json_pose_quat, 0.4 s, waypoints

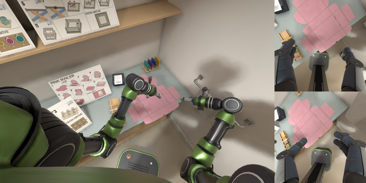R 520 -221 317, 45 26 -85, 13 -96 -23, 72, tips 0 -45 146, 12 44 147, -12 44 147. L 501 40 318, 34 0 -94, 0 -100 0, 126, tips 0 75 145, 12 -74 147, -12 -74 147. Base. Head 14 57. Camera 104 14 967, 52 14 -84, 25 -97 0
{"right": {"position": [0.520, -0.221, 0.317], "rotation": [0.128, -0.962, -0.035, -0.239], "gripper": 0.072, "thumb": [0.000, -0.045, 0.146], "index": [0.012, 0.044, 0.147], "middle": [-0.012, 0.044, 0.147]}, "left": {"position": [0.501, 0.040, 0.318], "rotation": [0.002, -0.985, -0.002, -0.172], "gripper": 0.126, "thumb": [0.000, 0.075, 0.145], "index": [0.012, -0.074, 0.147], "middle": [-0.012, -0.074, 0.147]}, "base": [0.000, 0.000, 0.000], "head": [0.252, 0.997]}

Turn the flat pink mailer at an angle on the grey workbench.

{"right": {"position": [0.517, -0.220, 0.318], "thumb": [0.000, -0.046, 0.146], "index": [0.012, 0.045, 0.147], "middle": [-0.012, 0.045, 0.147]}, "left": {"position": [0.498, 0.041, 0.319]}, "base": [0.033, -0.015, 0.039]}
